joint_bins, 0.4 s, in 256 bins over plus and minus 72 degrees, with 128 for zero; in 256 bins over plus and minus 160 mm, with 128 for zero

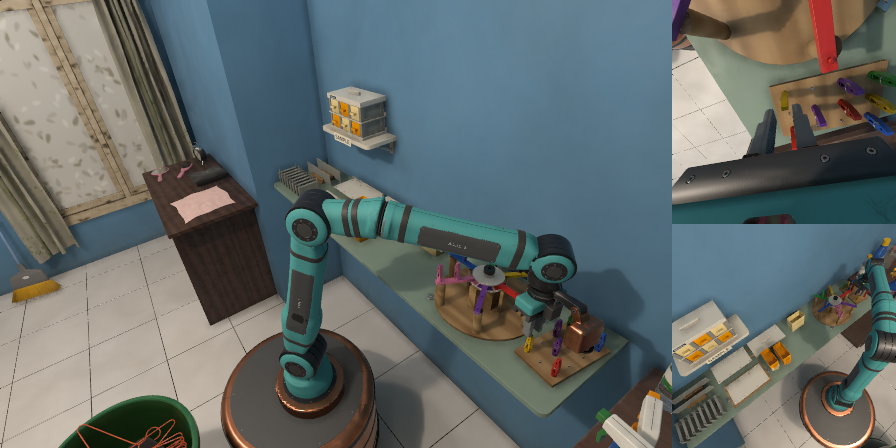R joints 8 8 92 0 80 47, 731 -93 948, 0 0 -100, 82 58 0, 22. Base. Camera 455 -783 1718, -22 81 -55, 98 19 -11

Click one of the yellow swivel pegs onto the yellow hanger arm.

128 128 129 128 127 128 51 128 128 128
